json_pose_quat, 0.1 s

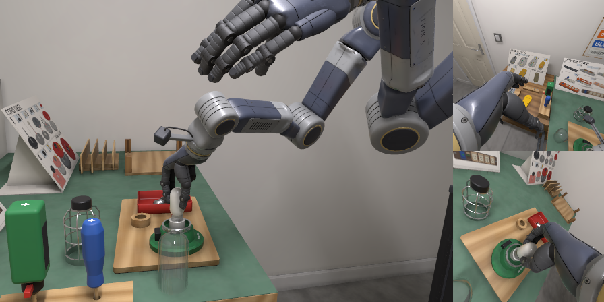R 532 -218 120, 0 0 -100, 41 -91 0, 25, tips 14 26 124, 24 66 125, 6 66 125, -10 43 56, -22 42 51. L 500 106 423, 42 -47 -78, -80 -60 -7, 96, tips 15 12 123, 21 -106 124, 4 -106 125, -13 -107 122, -28 -104 102. Base. Camera 623 548 423, -25 -94 -23, -97 24 5
{"right": {"position": [0.532, -0.218, 0.120], "rotation": [0.002, -0.977, -0.211, -0.001], "gripper": 0.025, "thumb": [0.014, 0.026, 0.124], "index": [0.024, 0.066, 0.125], "middle": [0.006, 0.066, 0.125], "ring": [-0.010, 0.043, 0.056], "little": [-0.022, 0.042, 0.051]}, "left": {"position": [0.500, 0.106, 0.423], "rotation": [0.117, 0.837, -0.434, 0.311], "gripper": 0.096, "thumb": [0.015, 0.012, 0.123], "index": [0.021, -0.106, 0.124], "middle": [0.004, -0.106, 0.125], "ring": [-0.013, -0.107, 0.122], "little": [-0.028, -0.104, 0.102]}, "base": [0.000, 0.000, 0.000]}

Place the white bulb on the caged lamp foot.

{"right": {"position": [0.531, -0.217, 0.121], "rotation": [0.002, -0.983, -0.184, 0.003], "gripper": 0.027, "thumb": [0.014, 0.024, 0.124], "index": [0.024, 0.068, 0.125], "middle": [0.006, 0.068, 0.125], "little": [-0.021, 0.041, 0.051]}, "left": {"rotation": [0.118, 0.837, -0.434, 0.312]}}
